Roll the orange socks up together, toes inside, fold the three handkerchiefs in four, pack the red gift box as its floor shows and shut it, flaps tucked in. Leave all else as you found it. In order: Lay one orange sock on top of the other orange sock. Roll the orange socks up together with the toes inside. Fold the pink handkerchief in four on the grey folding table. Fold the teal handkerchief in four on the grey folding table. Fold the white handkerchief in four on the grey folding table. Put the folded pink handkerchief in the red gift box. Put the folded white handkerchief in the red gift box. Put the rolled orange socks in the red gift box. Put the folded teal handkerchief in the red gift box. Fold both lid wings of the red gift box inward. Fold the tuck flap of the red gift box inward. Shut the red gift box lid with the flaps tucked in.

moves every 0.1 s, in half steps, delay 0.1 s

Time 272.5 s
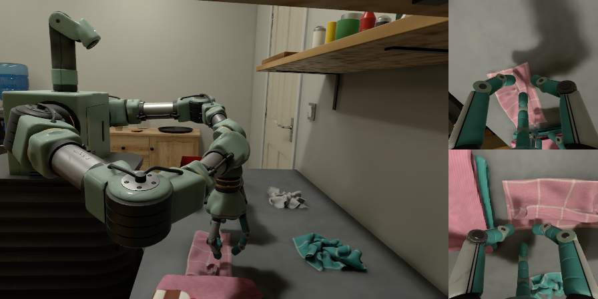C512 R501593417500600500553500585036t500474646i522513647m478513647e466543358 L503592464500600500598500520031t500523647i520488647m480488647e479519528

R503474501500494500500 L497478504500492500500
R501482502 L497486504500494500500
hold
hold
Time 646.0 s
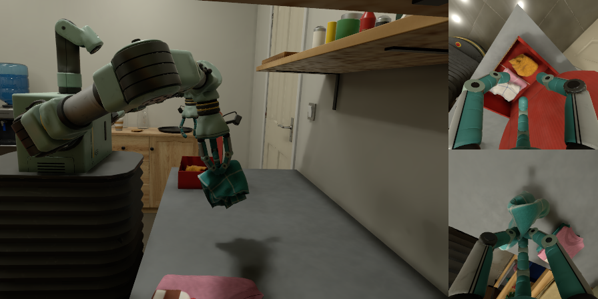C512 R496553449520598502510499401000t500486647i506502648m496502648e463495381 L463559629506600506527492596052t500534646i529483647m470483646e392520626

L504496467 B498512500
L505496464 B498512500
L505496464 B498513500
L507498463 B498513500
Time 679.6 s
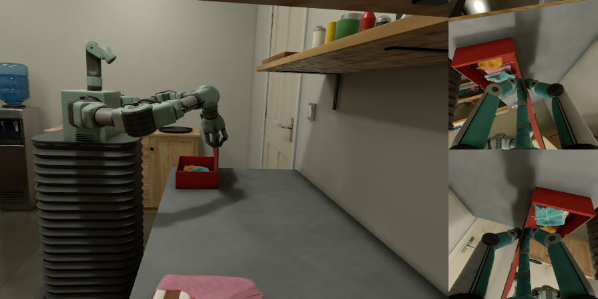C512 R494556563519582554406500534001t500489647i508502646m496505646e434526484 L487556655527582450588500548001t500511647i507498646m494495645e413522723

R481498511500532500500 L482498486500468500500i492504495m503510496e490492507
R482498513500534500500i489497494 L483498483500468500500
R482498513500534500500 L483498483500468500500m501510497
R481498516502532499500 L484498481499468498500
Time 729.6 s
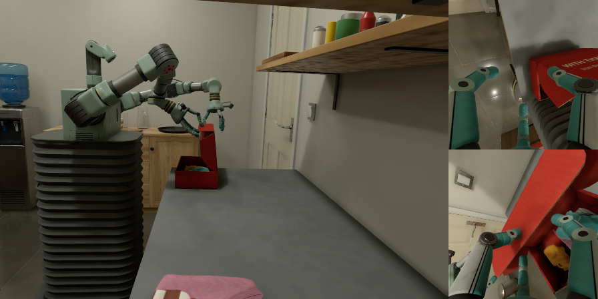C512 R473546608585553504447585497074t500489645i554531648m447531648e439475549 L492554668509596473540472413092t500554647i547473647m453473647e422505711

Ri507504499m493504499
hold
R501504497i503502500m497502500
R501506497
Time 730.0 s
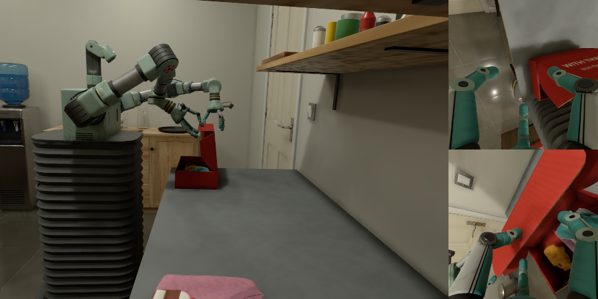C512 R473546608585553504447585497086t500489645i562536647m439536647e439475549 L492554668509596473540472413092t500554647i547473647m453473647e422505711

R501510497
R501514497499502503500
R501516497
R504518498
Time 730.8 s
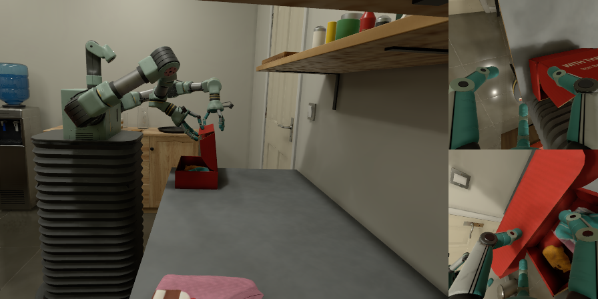C512 R474550608585553503447585498088t500489645i563537647m437536647e441478551 L492554668509596473540472413092t500554647i547473647m453473647e422505711

R505516497
R505512497
hold
R504506498
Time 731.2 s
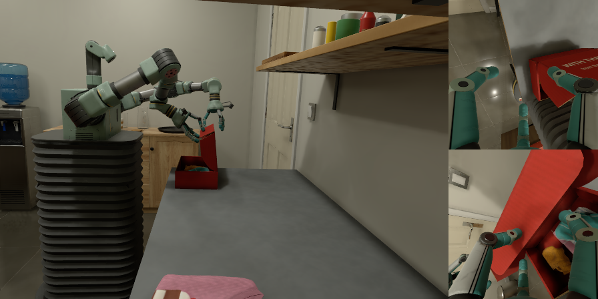C512 R475551608585553503447585498088t500489645i563537647m437536647e442479552 L492554668509596473540472413092t500554647i547473647m453473647e422505711

hold
hold
hold
R499496498 L498494496500498500500
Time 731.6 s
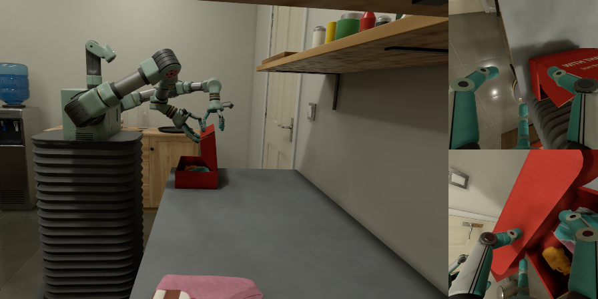C512 R475552608585553503447585498088t500489645i563537647m437536647e442479552 L492554668509596473540472413092t500554647i547473647m453473647e422505711

R496490497 L497492493499496503500
R496478497498498501500 L498486490498492505500
R496470497 L496482486494488507500
R497462499499498503500 L495476485494484510500
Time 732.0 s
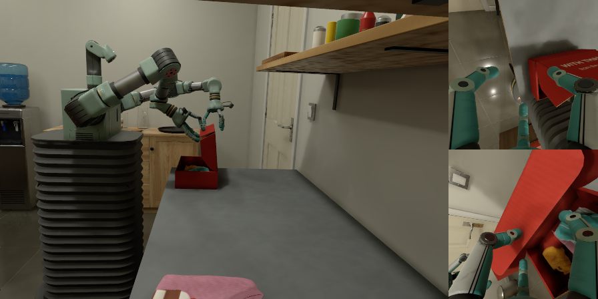C512 R475551608585553503447585498088t500489645i563537647m437536647e441479551 L492553667508596473541472414092t500554647i547473647m453473647e422504710

R499456498 L492472484494480510500
R501454497500500504500 L493470486493478512500
R503456496500500504500 L493470486493478512500
R504464498500500504500 L494474487494480511500
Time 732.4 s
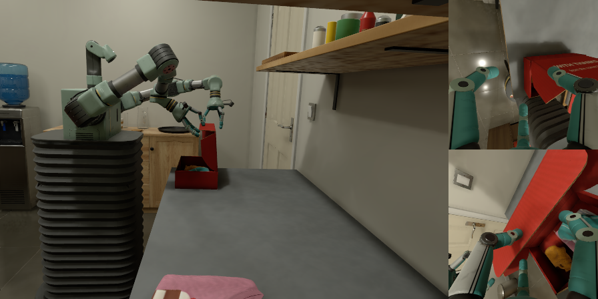C512 R475544608584554503446584497087t500491645i563537647m437536647e440475548 L492549665506595469553471420092t500554647i547473647m453473647e423503709

R504472498500500504500 L494478492495484509500
R502480499
L496490495
hold
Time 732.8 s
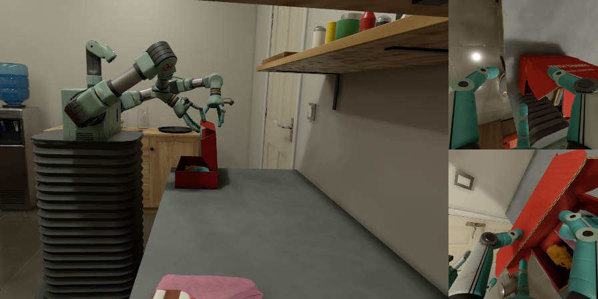C512 R476540608583556503444583497087t500491645i563537647m437536647e438474545 L491546664504594467560472425092t500554647i547473647m453473647e423502708

hold
hold
R493490494500500504500t500482503i477487500m522487500 L497494495499496503500t500496500i497502500m503502500
R486482493501498511500t500458501 L496492491498492505500t500495500i496502500m504502500
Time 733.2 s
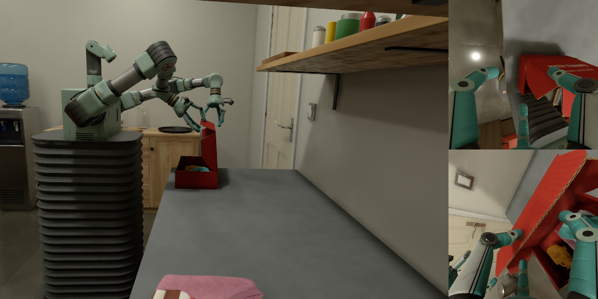C512 R476540608582556503444583497086t500490645i562536647m438536647e438473545 L491546664504594467561472426092t500554647i547473647m453473647e423502708

R478472491502496519500t500466501 L496486486495486509500t500495500i496502500
R472464487504494527500t500480499 L494482483494482511500t500495500i496502500m504502500
R471460481505494533500t500496500 L494480478493478514500t500497500i496502500m504502500
R476460476504492536500 L493480477494476516500t500490499i487508498m513507498
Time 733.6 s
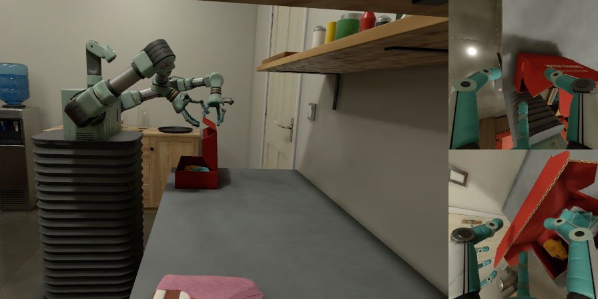C512 R473537607578563505437578497078t500454647i541524647m459524647e437473540 L491545663502594466566473430083t500549647i543475647m457475647e424501707

R485462472506490537500 L493480477494476516500t500497500i497502500m503502500
R495468467507490539500 L493482481494478516500t500501500i501499500m498499500
R504472461510488540500 L493482481493480514500
R508476452510488540500 L493484481495482513500i503498500m497498500
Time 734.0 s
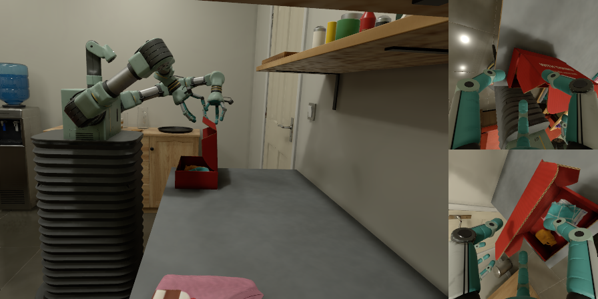C512 R470531603562578510422562495078t500453647i540524647m459524647e437473529 L490542659498593462577477441073t500545647i538478646m462478647e425500705

R512478446511486537500 L494484483495482513500
R514480440511486537500e496534420 L494484483495482513500
R516484440513486536500 L494486483495482513500
R518486439513486536500 L493488481497482512500
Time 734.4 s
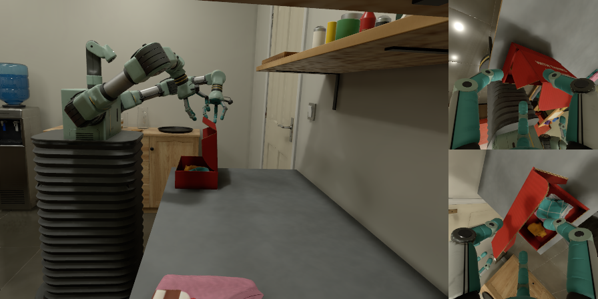C512 R472529595543588518411545492078t500453647i540524647m459524647e437479516 L489540657495591459584482449076t500546647i540477646m460477647e426500703

R518492441514484535500 L495492480498482514500
R523498441516484534500 L494494478496482515500
R528502443517484532500 L495496476496482515500
R534508444517484532500 L494496474496480515500
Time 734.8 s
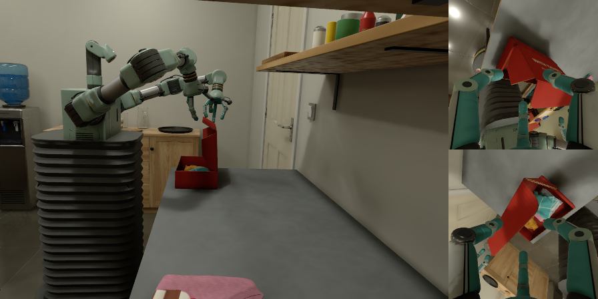C512 R475528587524593528405528487078t500453647i540524647m459524647e436484506 L489539654493590457590487458076t500546647i540477646m460477647e427499702

R539514446519482531500 L494496472496480515500
R545520450519482531500 L494496469496480515500
R548526457519484531500 L495498465497480517500
R550530465519486531500 L496500462497480517500
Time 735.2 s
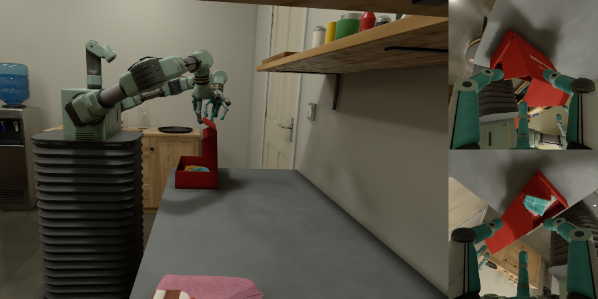C512 R481530579505592539403514481078t500453647i540524647m459524647e437492501 L489538649490588454595494468076t500546647i540477646m460477647e429500700

R548538475516488530500 L495502465497482517500
R543542484515490526500 L494504468498484514500
R534538493509492520500 L494504474498488510500
R525530497507494514500 L495504480499492507500
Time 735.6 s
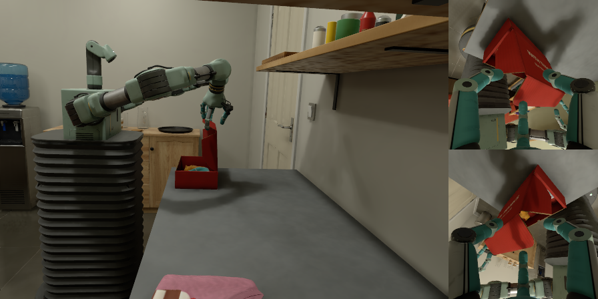C512 R487535575489588546403501475078t500453647i540524647m459524647e441499503 L488539645487587452597501477076t500546647i540477646m460477647e431501698

R513518500 L496502486
L497500493499498503500
hold
hold
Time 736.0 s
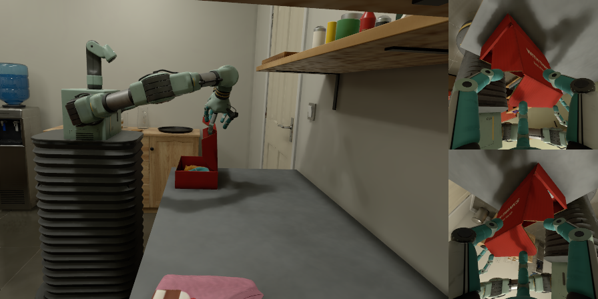C512 R491539575483586548404496473078t500453647i540524647m459524647e444502506 L488540642486586451598504480076t500546647i540477646m460477647e431502697

L496498500
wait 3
R496498502 L496498502
L496500502
R497498504
hold
hold
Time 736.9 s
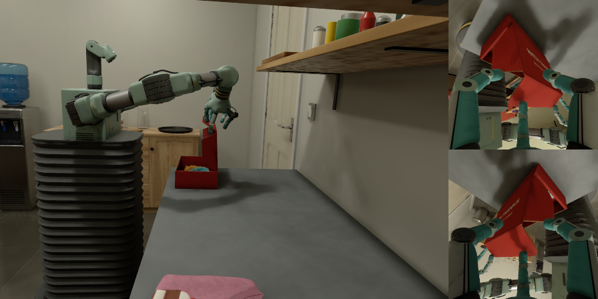C512 R491540575483586548404496473078t500453647i540524647m459524647e444502506 L488540642486586451598505480076t500546647i540477646m460477647e431502697

hold
hold
R496500500501500502500 L496500500
R495502503 L495502498498498501500
R493508503500500504500 L494506496499498503500
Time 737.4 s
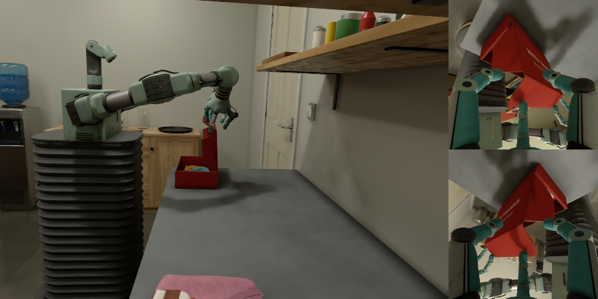C512 R491540575482586548404495473078t500453647i540524647m459524647e444502507 L488540642486586451598505480076t500546647i540477646m460477647e431502697

R492512506 L492510493
R492516506500500504500 L491514491499500503500
R490518507 L489518490
R487520506 L489520492
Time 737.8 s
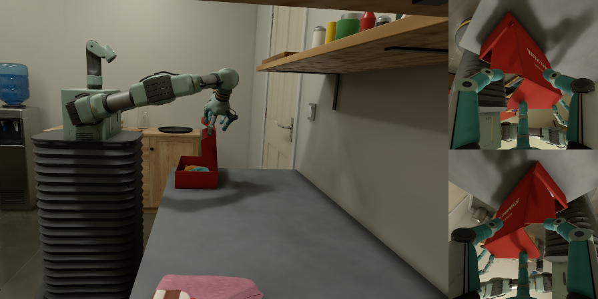C512 R490542576480585548404493473078t500453647i540524647m459524647e444503507 L487542641485585450598506481076t500546647i540477646m460477647e432503697

R487520506500498500500 L488520493
R487520506 L489520490
R488520508499498498500m501499500 L489520490502502499500
R489520510 L490520489
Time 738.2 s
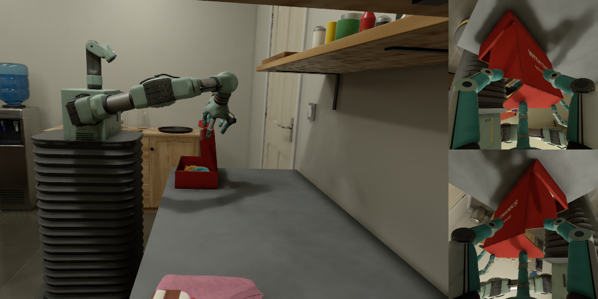C512 R489545577480585548404493472078t500453647i540524647m459524647e445505506 L486545640485585450598506481077t500546647i540477646m460476647e431505699

R491520513 L492520488
R492518515 L493520486m500501500
R492518515499498498500 L493518486500502500500
R494518516m501499500 L494518483
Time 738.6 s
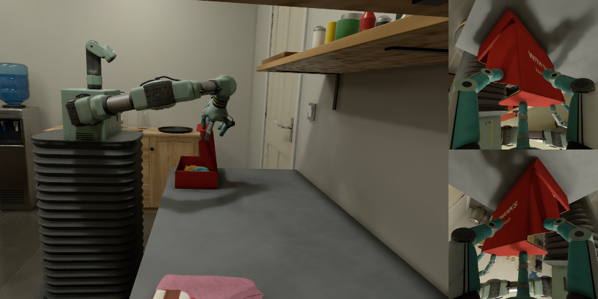C512 R487548579480586548404493472078t500453647i540524647m459524647e445507506 L485548638484586451598506480077t500546647i540477646m459476646e432507699

R494518516497498499500 L496518482502502499500
R496518515498498501500i500499500m502499500 L497518484502502499500m501501500
R496518515498498501500 L497518484
R497516512i499499500 L498516486
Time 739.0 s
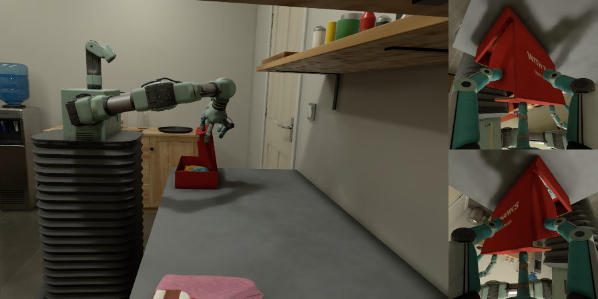C512 R487551581479586547405493470078t500453647i541524647m460524646e446508507 L485551636484586451597506478078t500546647i541476646m459476646e432509698

R497512512500498500500m501498500 L499512487500502500500i499501501m501502501
hold
Ri498498500
Rm500497500 Li498502500m501503500
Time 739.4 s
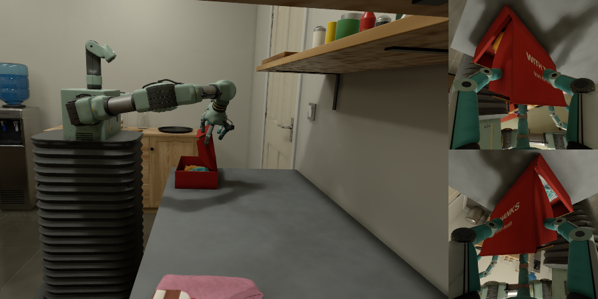C512 R487553582478586547405493469078t500453647i541524647m461524646e447509508 L485553635483586452597507477078t500546647i542476647m460476647e433510697

R499502503499500498500 L498502496502500499500i497502500
hold
Li497502500
Ri497498500m499497501 Lm500503500
